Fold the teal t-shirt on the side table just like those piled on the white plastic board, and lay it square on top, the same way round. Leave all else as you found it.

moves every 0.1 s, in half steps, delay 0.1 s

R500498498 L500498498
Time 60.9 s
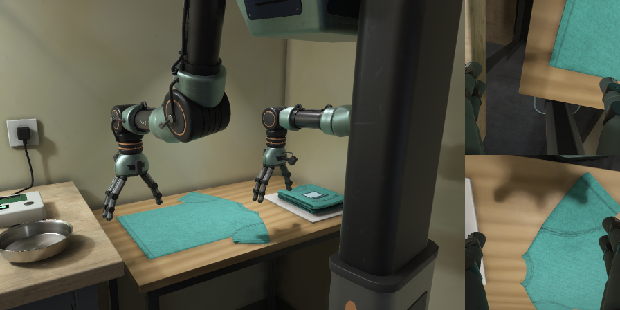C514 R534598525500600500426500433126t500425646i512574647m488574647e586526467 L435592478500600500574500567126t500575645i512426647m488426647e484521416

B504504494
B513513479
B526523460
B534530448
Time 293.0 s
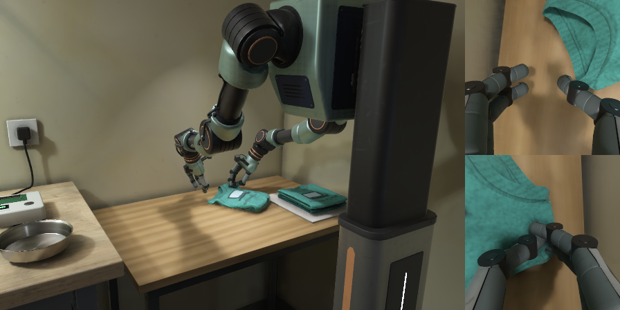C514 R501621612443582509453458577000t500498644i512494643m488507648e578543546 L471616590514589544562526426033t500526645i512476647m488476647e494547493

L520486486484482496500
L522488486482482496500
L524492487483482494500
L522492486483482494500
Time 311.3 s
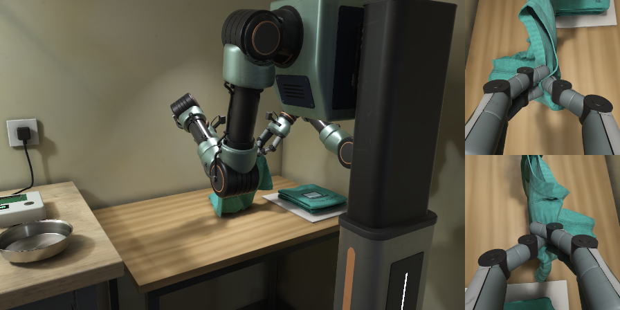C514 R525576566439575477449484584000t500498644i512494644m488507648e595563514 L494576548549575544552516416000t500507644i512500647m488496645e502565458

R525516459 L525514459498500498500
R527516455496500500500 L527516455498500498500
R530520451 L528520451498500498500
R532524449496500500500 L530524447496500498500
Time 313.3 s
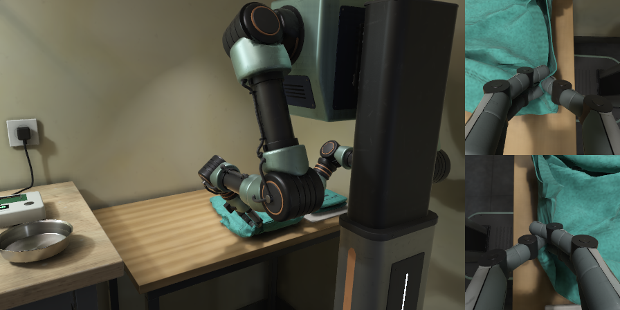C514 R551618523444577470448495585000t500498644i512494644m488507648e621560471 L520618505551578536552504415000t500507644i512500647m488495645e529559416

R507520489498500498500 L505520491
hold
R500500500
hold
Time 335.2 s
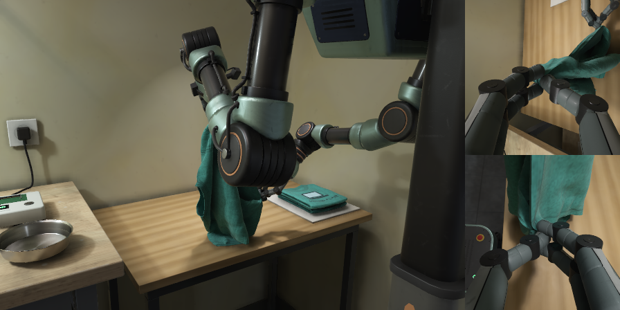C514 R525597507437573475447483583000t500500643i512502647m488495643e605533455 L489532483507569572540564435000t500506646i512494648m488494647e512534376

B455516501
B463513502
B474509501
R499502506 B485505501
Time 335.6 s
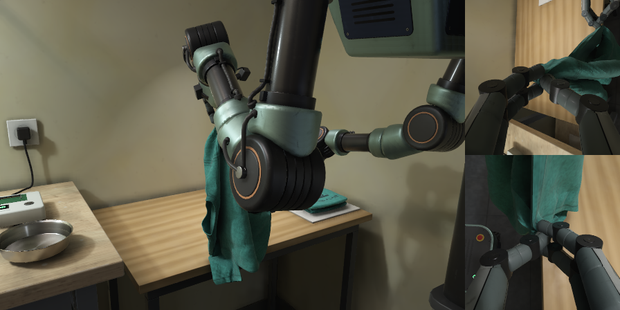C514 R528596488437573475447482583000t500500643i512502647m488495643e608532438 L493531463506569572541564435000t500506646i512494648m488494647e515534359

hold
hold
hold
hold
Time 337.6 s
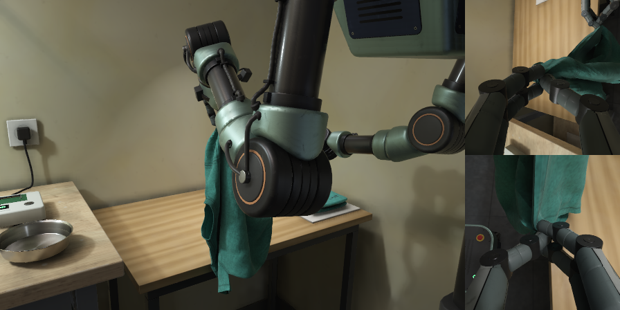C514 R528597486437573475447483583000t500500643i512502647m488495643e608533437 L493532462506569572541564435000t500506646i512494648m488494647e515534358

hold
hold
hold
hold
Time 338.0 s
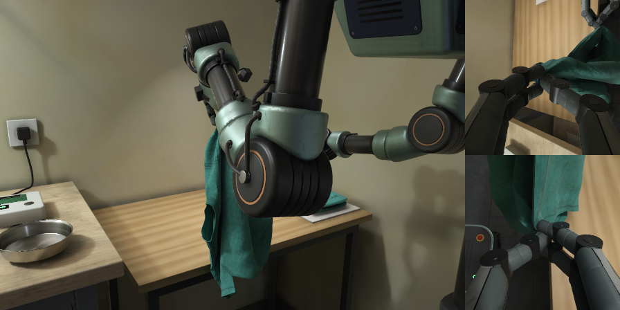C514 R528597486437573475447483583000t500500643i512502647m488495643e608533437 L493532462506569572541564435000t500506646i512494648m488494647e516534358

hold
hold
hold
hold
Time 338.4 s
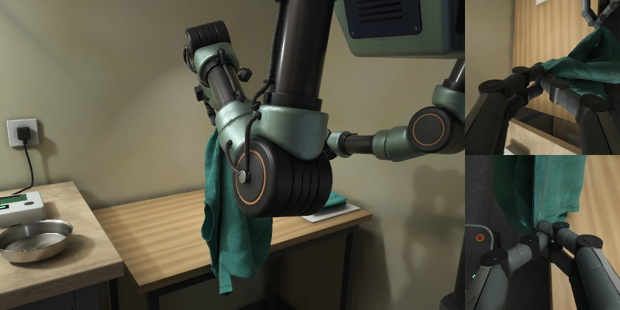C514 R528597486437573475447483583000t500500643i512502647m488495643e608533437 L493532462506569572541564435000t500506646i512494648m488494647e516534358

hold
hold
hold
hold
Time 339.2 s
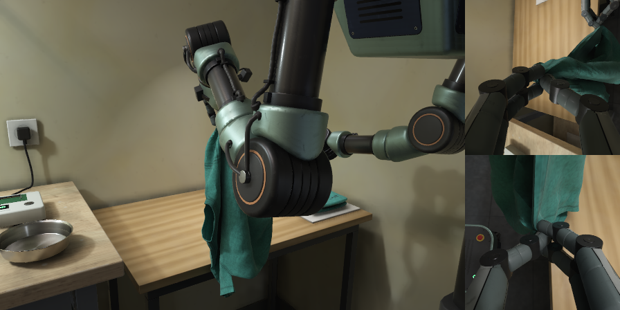C514 R528597486437573475447483583000t500500643i512502647m488495643e608532437 L493532462506569572541564435000t500506646i512494648m488494647e515534358

R496508496498500504500 L517496508502504496500
R496508496495500506500 L521494510502504496500
R496510496493500505500 L523492509502506496500
R496510496493500505500 L523492511503506494500
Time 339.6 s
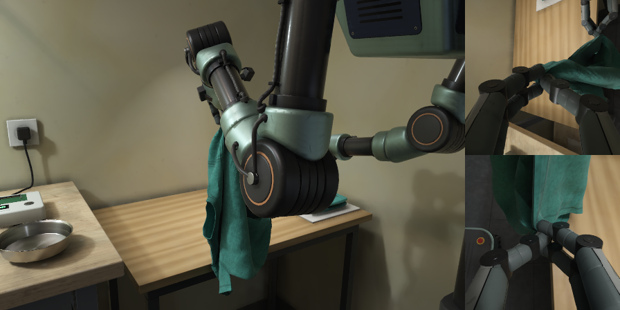C514 R527598485435571472447484583000t500500643i512502647m488495643e608532439 L496531464510568573541564435000t500506646i512494648m488494647e520535361

R495512493495500506500 L523494511505506494500
R495512493495500506500 L521494510505506494500
R495510493495500506500 L521494508503506494500
R497510494495500506500 L521494510503504494500
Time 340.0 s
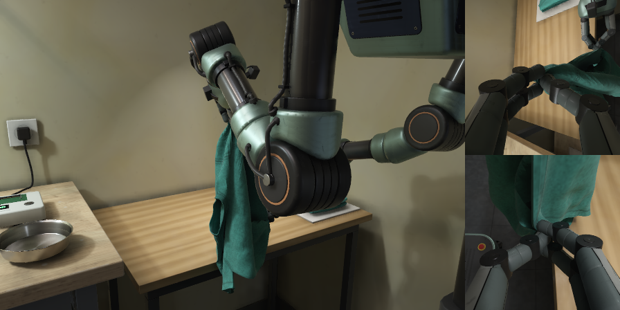C514 R526601484432567470448485584000t500500643i512502647m488495643e608532442 L501530466516565574540564435000t500506646i512494648m488494647e524535365

R497508494495500506500 L519494508502504496500
R498508496496500504500 L515494506502504498500
R498502498 L508496503
L504498500
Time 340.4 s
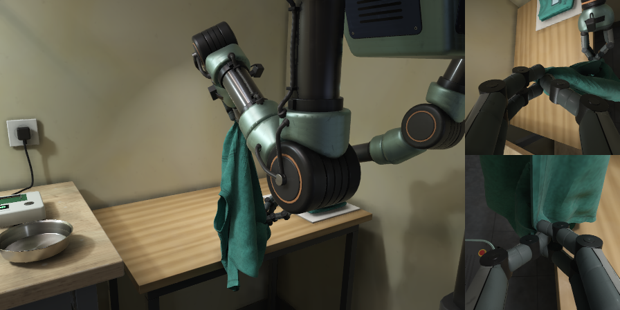C514 R525603484430564467448486584000t500500643i512502647m488495643e607531443 L504530468519564574540564435000t500506646i512494648m488494647e528535368

hold
hold
hold
hold
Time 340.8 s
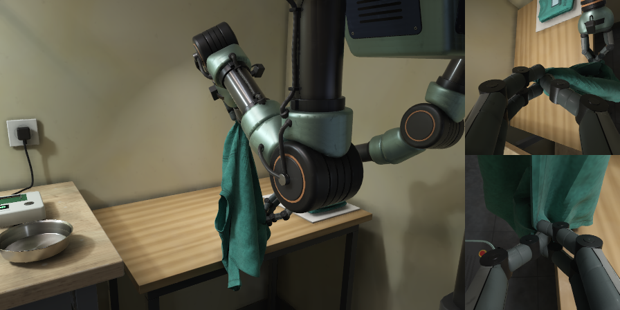C514 R525603483430564467448486584000t500500643i512502647m488495643e607531444 L504530469520564575540564435000t500506646i512494648m488494647e528535368

hold
Rt500520486i500479487m500487492
Rt500504495i500495494m500503498
Rt500482502i500518500m500523503
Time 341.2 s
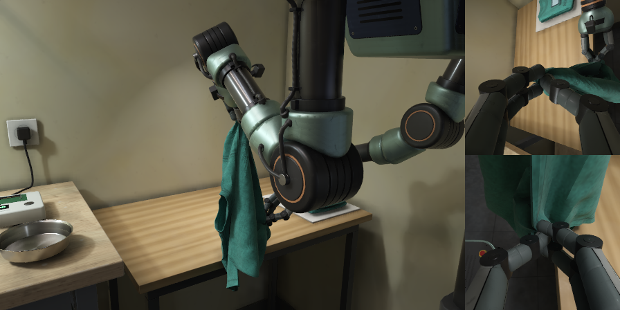C514 R525603483430564467448486584000t500500643i512502647m488495644e607531444 L504530469519564574540564435000t500506646i512494648m488494647e528535368

Rt500468503i500524500m500529503
Rt500467504i500524501m500526504
Rt500479502i500518501m500523503
Ri500510500m500513501
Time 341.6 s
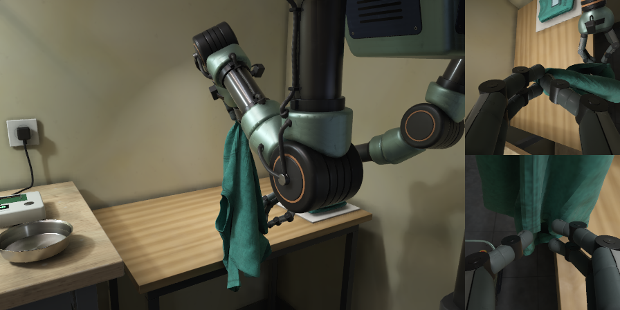C514 R525603483430564467448486584034t500471645i512524646m488521646e607531444 L504530469519564575540564435000t500506646i512494648m488494647e528535368

hold
hold
hold
hold
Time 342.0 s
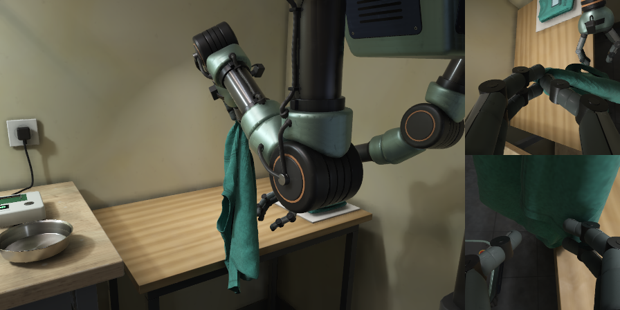C514 R525603483430564467448486584046t500467646i512531647m488531647e607531444 L504530469519564575540564435000t500506646i512494648m488494647e528535368

hold
hold
hold
R502498498
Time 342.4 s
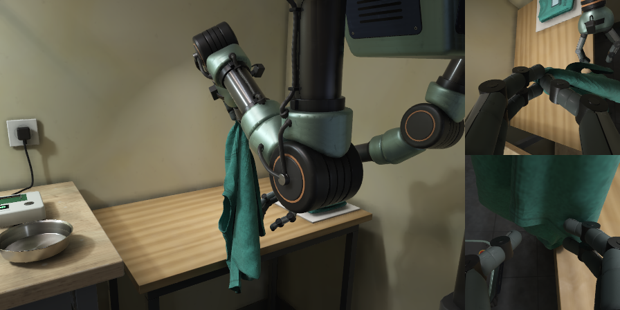C514 R525603483430564467448486584046t500467646i512531647m488531647e607531444 L504530469519564574540564435000t500506646i512494648m488494647e528535368

R504498500
R508498501
R510496503
R510496503
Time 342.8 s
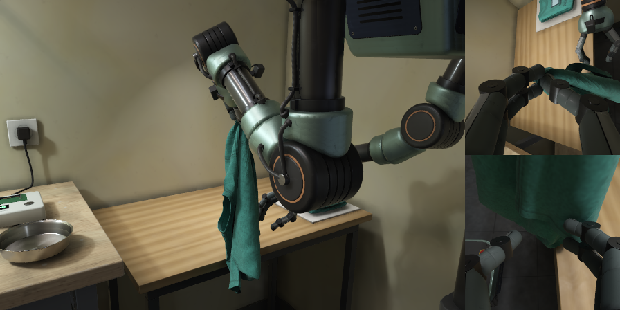C514 R526603484430564467448486584046t500467646i512531647m488531647e608531444 L504530469520564574540564435000t500506646i512494648m488494647e528535368

R509496505
R510496503
R508496503
R506496501
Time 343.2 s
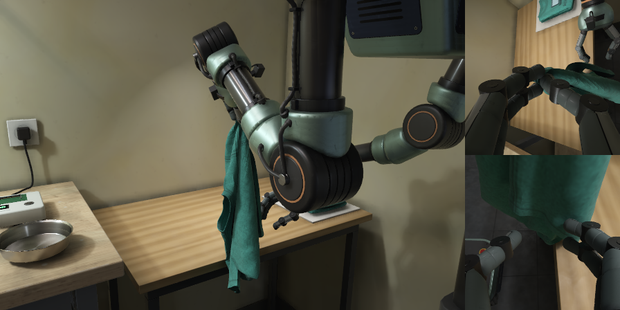C514 R527603485430564467448486584046t500467646i512531647m488531647e609532444 L504530469520564574540564435000t500506646i512494648m488494647e528535368

R504498500
hold
hold
hold
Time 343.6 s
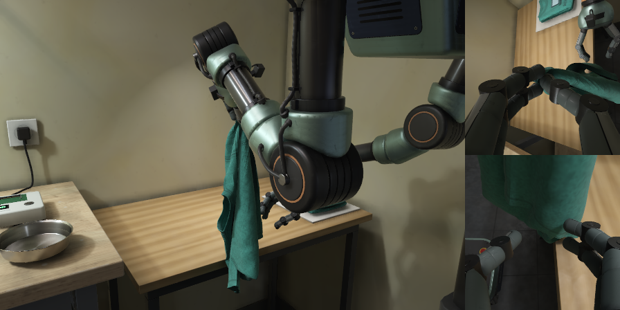C514 R528602485430564467448486584046t500467646i512531647m488531647e609532444 L504530469519564574540564435000t500506646i512494648m488494647e528535368

hold
hold
hold
hold
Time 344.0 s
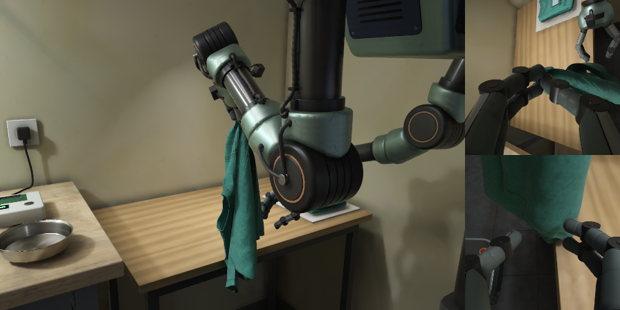C514 R528602485430564467448486584046t500467646i512531647m488531647e609532444 L504530469519564575540564435000t500506646i512494648m488494647e528535368

hold
hold
hold
hold
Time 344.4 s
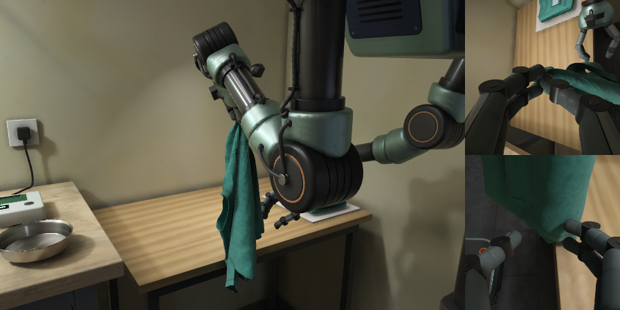C514 R528602485430564467448486584046t500467646i512531647m488531647e609532444 L504530469519564574540564435000t500506646i512494648m488494647e528535368

hold
hold
hold
hold
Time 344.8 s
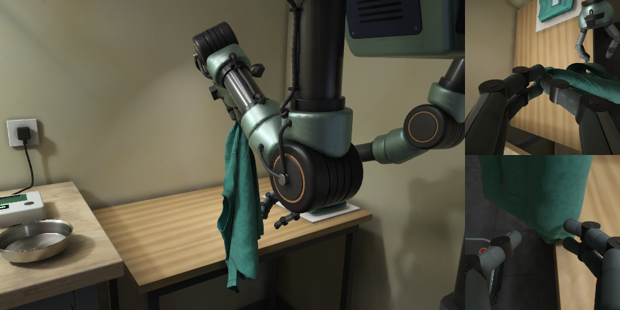C514 R528602485430564467448486584046t500467646i512531647m488531647e609532444 L504530469519564574540564435000t500506646i512494648m488494647e528535368

hold
hold
hold
hold
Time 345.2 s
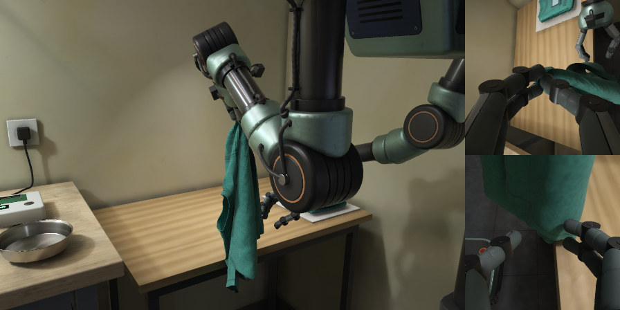C514 R528602485430564467448486584046t500467646i512531647m488531647e609532444 L504530469519564574540564435000t500506646i512494648m488494647e528535368

hold
hold
hold
hold
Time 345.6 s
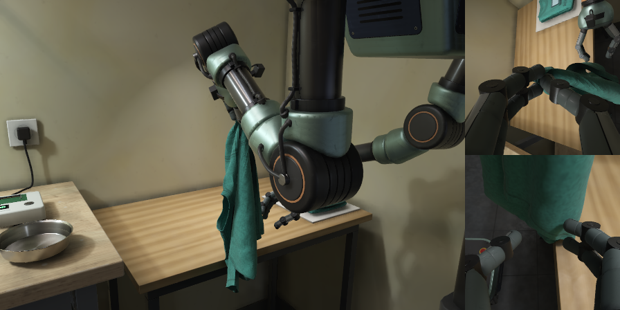C514 R528602485430564467448486584046t500467646i512531647m488531647e609532444 L504530469519564574540564435000t500506646i512494648m488494647e528535368

hold
hold
R502498498498504504500t500495500i500506500m500506500
R504500496495508507500t500493500i500507500m500507500
R507504495493512509500
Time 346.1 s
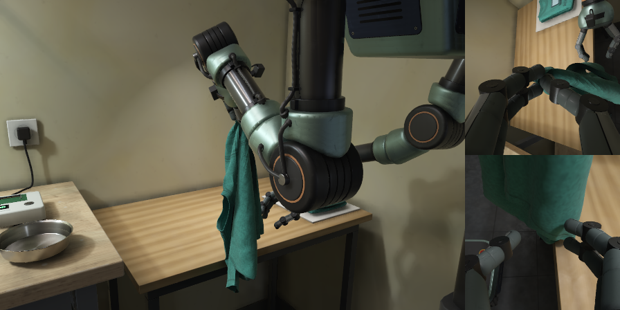C514 R528602485428562468451487586054t500464646i512535647m488535647e610532444 L504530469520564574540564435000t500506646i512494648m488494647e528535368

R505504494491514509500t500497500
R505504494491514509500
R505504494489516511500
R503506494488516513500
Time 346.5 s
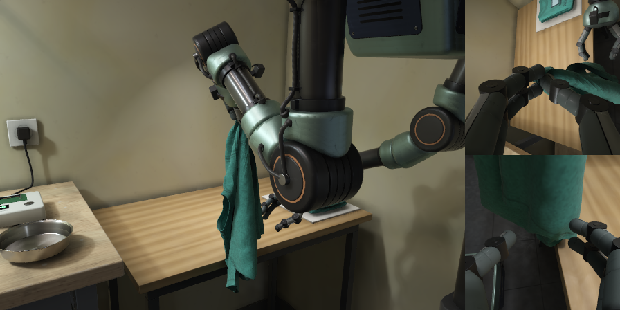C514 R529603484422556471459489591059t500461646i512537646m488537647e612533443 L504530469519564575540564435000t500506646i512495648m488494647e528535368

R499506492488518513500
R493504491488516513500
R489504491489516511500
R485504494493512509500
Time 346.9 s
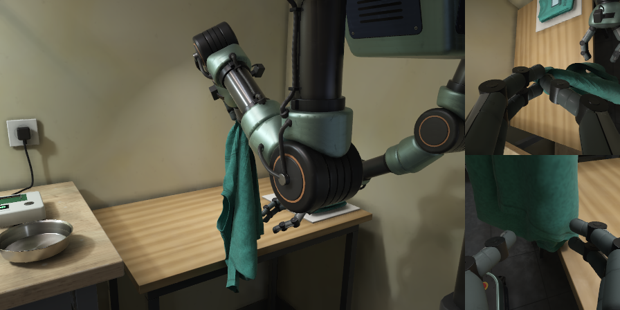C514 R527605483414545477472495596059t500461646i512538646m488538647e614533442 L504530469519564574540564435000t500506646i512495648m488494647e528535368

R481506492495510507500
R479504494495510506500
R477504491495508506500
R479502492496508504500
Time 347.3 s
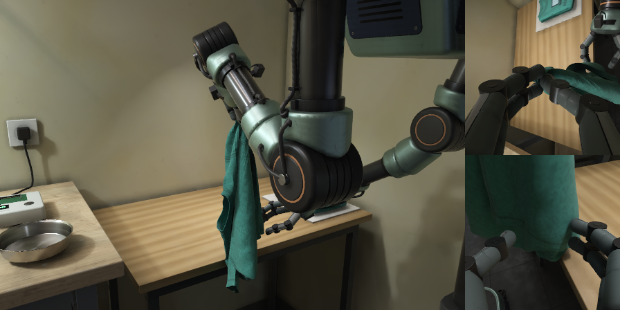C514 R523606482411541481478497598059t500461646i512538646m488538647e612533442 L504530469519564574540564435000t500506646i512495648m488494647e528535368

R479502494496506504500
R481502494496506504500
R482500496498506504500
R493500495
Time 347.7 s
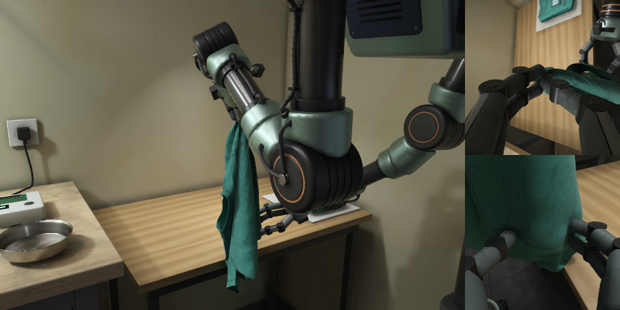C514 R518607481409538484483500599059t500461646i512538646m488538647e608532443 L504530469519564575540564435000t500506646i512495648m488494647e528535368

hold
hold
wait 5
R500496500t500502500i500498500m500498500
R498494500t500505500i500495500m500495500
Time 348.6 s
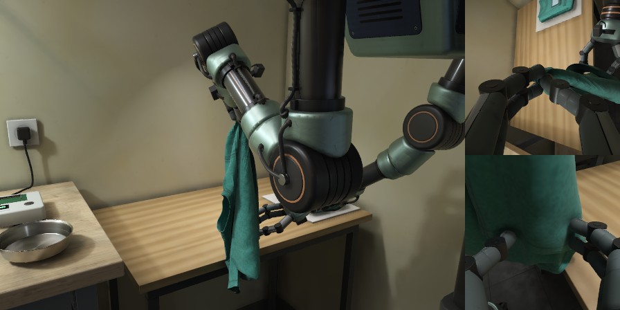C514 R518607481409538485484500599059t500461646i512538646m488538647e608532442 L504530469520564574540564435000t500506646i512495648m488494647e528535368

R498494502
R498494500t500505500i500495500m500495500
R498494500t500505500i500495500m500495500
R498494500t500505500i500495500m500495500
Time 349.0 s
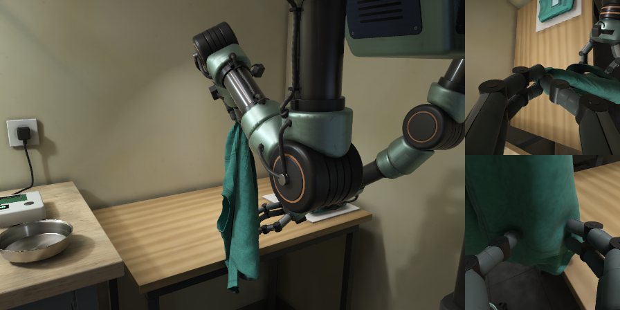C514 R517606481409538485484500599049t500466646i512532647m488532647e608532442 L504530469519564574540564435000t500506646i512495648m488494647e528535368

R498494500t500505500i500495500m500494500
R498492500t500506500i500495500m500494500
R498492500t500506500i500495500m500494500
Rt500506500i500495500m500494500
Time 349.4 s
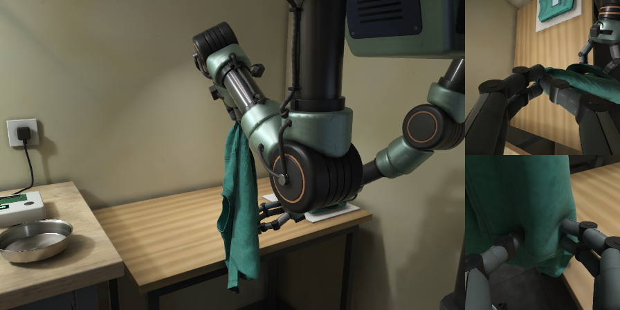C514 R517605482409538485484500599036t500473646i512527647m488526647e608532442 L504530469519564574540564435000t500506646i512495648m488494647e528535368

R500496500t500506500i500495500m500494500
Rt500506500i500495500m500494500
Rt500506500i500495500m500494500
Rt500506500i500495500m500494500
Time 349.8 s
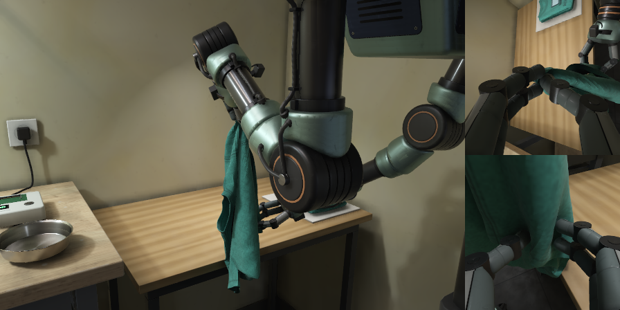C514 R517604482409538485484500599023t500480646i512521647m488519647e608532442 L504530469519564574540564435000t500506646i512495648m488494647e528535368

Rt500506500i500495500m500494500
Rt500506500i500495500m500494500
Rt500506500i500495500m500494500
Rt500506500i500495500m500494500
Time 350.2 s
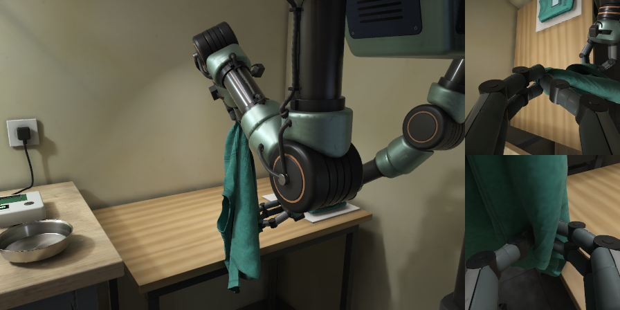C514 R517604482409538485484500599011t500487646i512516647m488513647e608532442 L504530469519564574540564435000t500506646i512495648m488494647e528535368

Rt500506500i500495500m500494500
Rt500506500i500495500m500494500
Rt500506499i500495500m500493499
Rt500503499i500494500m500492499
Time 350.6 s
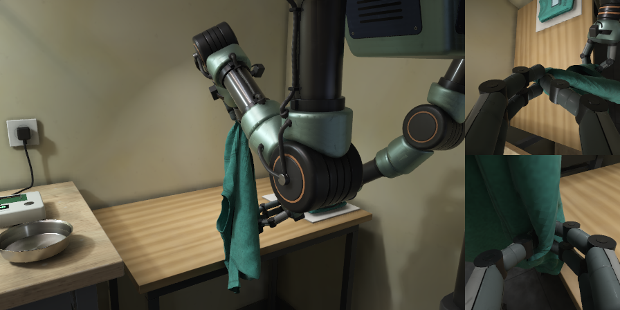C514 R517604482409538485484500599001t500492647i512511647m488508648e608532442 L504530469520564574540564435000t500506646i512495648m488494647e528535368

Ri500493499m500495498
Ri500492499
Ri500491499
Rt500505498i500496498m500495498
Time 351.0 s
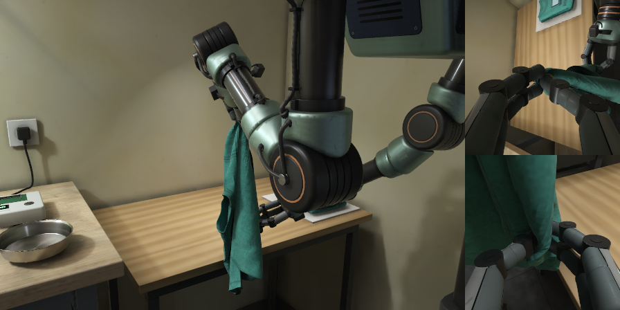C514 R517604482409538485484500599000t500490647i512508648m488507649e608532442 L504530469519564574540564435000t500506646i512495648m488494647e528535368

Rt500516493i500489494m500486494
Rt500526485i500481489m500478489
Rt500533479i500475486m500472485
hold
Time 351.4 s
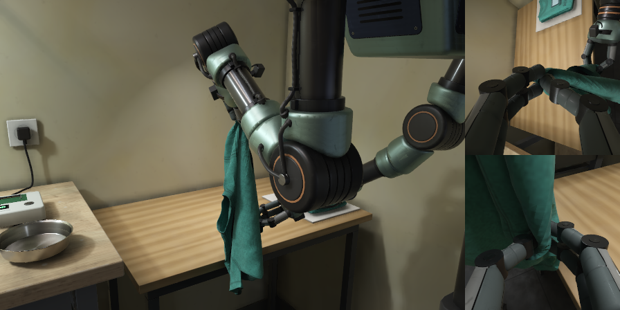C514 R517604482409538485484500599000t500492646i512506647m488506648e608532442 L504530469519564574540564435000t500506646i512495648m488494647e528535368

hold
Rt500531480
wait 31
R510500501500498498500 L497504494498498500500
R520500504503496494500 L493510489496498502500
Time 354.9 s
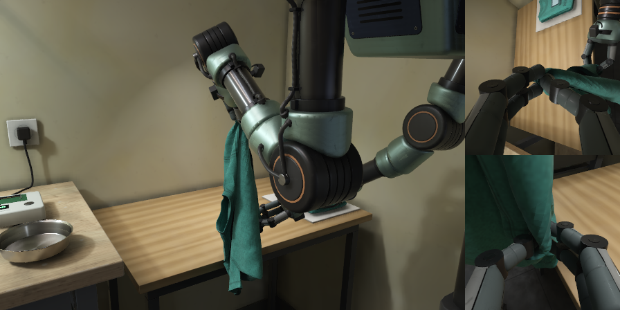C514 R517604482409538485484500599000t500492646i512506647m488506648e608532442 L504530469519564574540564435000t500506646i512495648m488494647e528535368

R528502505505494491500 L491516487496496504500
R530502505505494489500 L492518485494496503500
R533502508506492487500 L490520483492494503500
R535502510506492487500 L488522483492494503500
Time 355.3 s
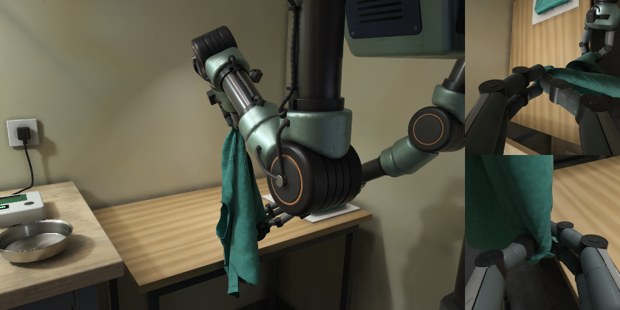C514 R523606484413546482479498598000t500492646i512506647m488506648e611533441 L501534466516568572541562433000t500506646i512495648m488494647e527535365

R537502510506492487500 L488526485492494503500
R537502510506492485500 L488528485492494503500
R539502512508492485500 L488530483491494505500
R541502513508490483500 L488532483489494505500
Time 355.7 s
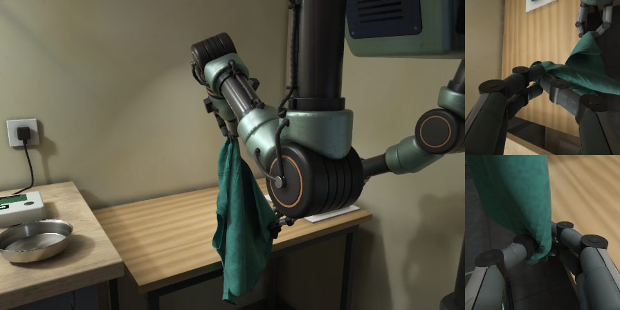C514 R530606486419554480474497596000t500492646i512505647m488506648e614533441 L499539463512572569543559431000t500506646i512495648m488494647e527535362

R543500511506490483500m500474485 L488532485489494505500
R543498513506490483500 L488534485487494505500
R541498513508490483500 L489536487488494503500
R539496514510490481500 L491536489488496503500
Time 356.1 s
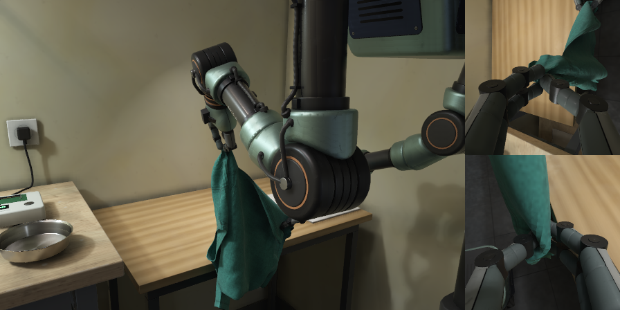C514 R539607489428566477466495594000t500492646i512505647m488506648e618534441 L496548460507578562544554428000t500506646i512495648m488494647e528534360

R539494514510492479500 L491538491488496503500
R539492514510492479500 L491538491488496503500
R537492514510492481500 L493536493490496503500
R535490514512492481500 L495538493490496503500
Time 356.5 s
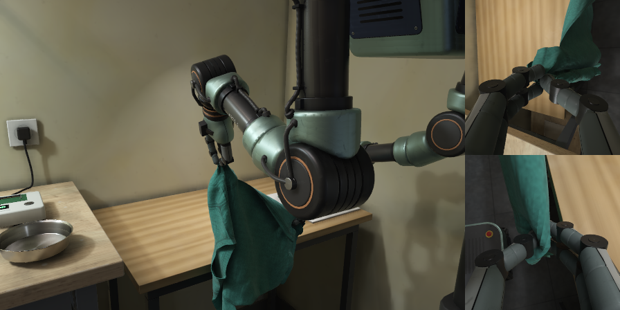C514 R547606493440577479459493591000t500492646i512505647m488506648e620534440 L494556458504583555545548425000t500506646i512495648m488494647e530534362

R531488514512492481500 L496536496490496503500
R531488514510492481500 L496536496488496503500
R529488513510492483500 L494534497490496503500
R527490513510494483500 L494532497490496501500
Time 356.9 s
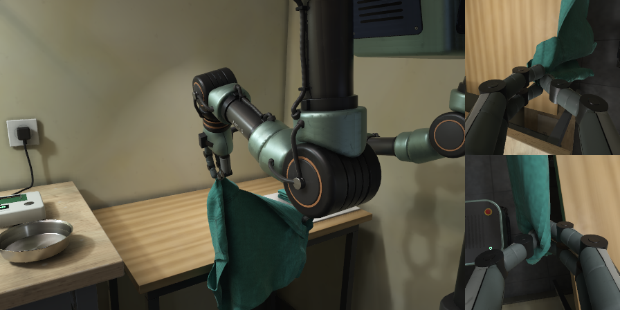C514 R553605495450585482454492588000t500492646i512505647m488506648e621534440 L493563457501587549546543423000t500506646i512495648m488494647e532534363

R525490511510494485500 L496528498492496501500
R521490510508494487500 L498526496492496501500
R519490508507494489500 L498522496494496503500
R517490508507496489500 L498520498494498503500
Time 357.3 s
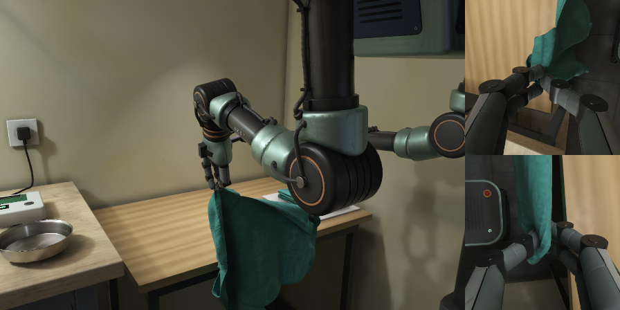C514 R558603498461591486449491586000t500492646i512505647m488506648e621534439 L492570457499590543548538421000t500506646i512495648m488494647e534534366

R512494503 L498510498t500483491i500515493m500513494
hold
Lt500480489i500518491m500516492
L500498498t500477487i500520490m500518491
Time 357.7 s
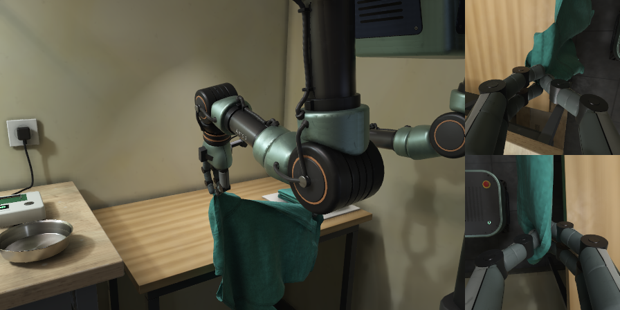C514 R560602499464592487448491585000t500492646i512506647m488506648e621534439 L491572457498591542548537421000t500506646i512495648m488494647e534534367

Lt500475485i500522488m500520489
Lt500473483i500524487m500522488
Lt500470480i500526485m500524486
hold
